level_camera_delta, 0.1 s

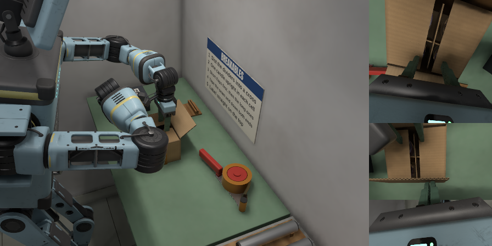R -180 822 971, 28 94 19, 55 0 -84, 3. L -76 873 1077, -6 100 -3, -40 0 92, 56. Base. Camera 1794, 0 63 78, 100 -1 0

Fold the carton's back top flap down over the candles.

R527509510501500499504 L500502500500500500499 B500500500
